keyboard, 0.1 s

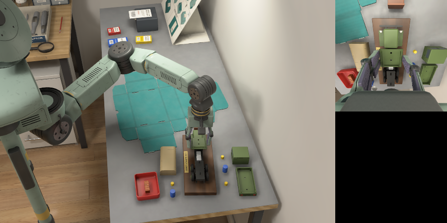R 92 1092 978, -1 100 0, 100 1 0, 57. Base. Camera 1183, -1 69 72, 100 2 0

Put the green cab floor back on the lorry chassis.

> f2 x9
